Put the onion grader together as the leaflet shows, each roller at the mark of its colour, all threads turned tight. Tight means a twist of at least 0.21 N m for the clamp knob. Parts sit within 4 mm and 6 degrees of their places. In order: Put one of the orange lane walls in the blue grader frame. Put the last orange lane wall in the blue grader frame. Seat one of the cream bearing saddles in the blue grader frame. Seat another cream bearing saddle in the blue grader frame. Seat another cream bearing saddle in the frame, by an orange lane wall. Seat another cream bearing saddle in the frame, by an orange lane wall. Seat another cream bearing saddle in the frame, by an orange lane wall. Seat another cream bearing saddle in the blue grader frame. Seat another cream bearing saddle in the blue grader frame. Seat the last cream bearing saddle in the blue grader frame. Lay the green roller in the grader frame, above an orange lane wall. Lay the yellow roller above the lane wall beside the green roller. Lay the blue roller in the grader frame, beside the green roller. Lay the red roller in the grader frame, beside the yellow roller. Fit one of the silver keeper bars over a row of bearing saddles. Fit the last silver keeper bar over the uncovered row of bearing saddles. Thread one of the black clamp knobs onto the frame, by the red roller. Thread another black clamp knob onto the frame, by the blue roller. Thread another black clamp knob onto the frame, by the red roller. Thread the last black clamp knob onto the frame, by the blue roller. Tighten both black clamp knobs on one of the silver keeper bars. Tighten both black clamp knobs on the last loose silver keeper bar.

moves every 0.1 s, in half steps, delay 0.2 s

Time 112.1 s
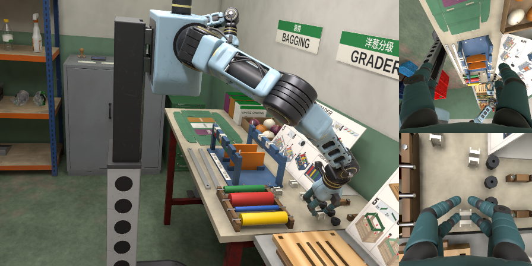C520 R610642496499590543597490522003t519488629i519508628m481516630r481484630e560547438 L542567643500592461600500500112t519566631i519434631m481434631r481566631e468539664

R401420601504500510500t500503498i500494497r500516493
R394424608505500511500t500499500i500501501m500490496r500511496
R391428612505498511500t500493503i500510504m500499500r500501499e515466512
R391434615505498511500
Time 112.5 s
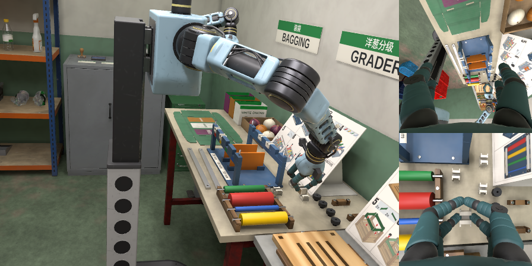C520 R596630510496589544597493522000t519491627i519504626m481515630r481484630e558539435 L541567643500592461600500500112t519566631i519434631m481434631r481566631e468539664

R389438616504498510500t500497502i500505502m500496499r500504499
R387442617504500510500t500504498i500495498m500489496r500512496
R387446617504500510500t500509496i500487494m500483493r500517493e544478562
R386450618505500511500
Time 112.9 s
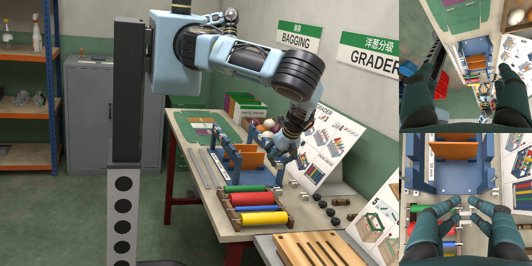C520 R579620530491588546597498522008t519486630i519511629m481516630r481484630e563535440 L542567643500592461600500500112t519566631i519434631m481434631r481566631e468539664

R386456618505500511500t500503499i500494497m500485494
R387464620505500511500t500499501i500501501m500489496r500511496
R391478612505500511500t500493503i500510504m500499500r500501500e541512609
R403496600504500510500e533520604
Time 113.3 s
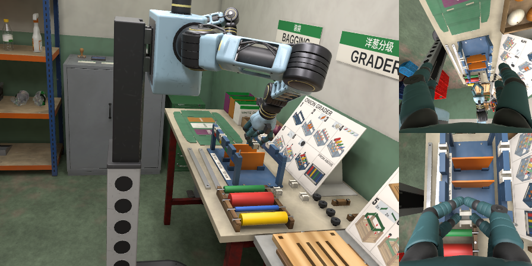C520 R560612550487587547598503522000t519491628i519504626m481515630r481484630e571533454 L542567643500592461600500500112t519566631i519434631m481434631r481566631e468539664

R424512577t500498501i500503502m500494498r500507498e521530589
R450528548503500505500t500504498i500494497m500488495r500512495e510532565
R471530525t500507497i500490495m500485494r500515494e504530536
R488524510i500492496m500486494r500514494
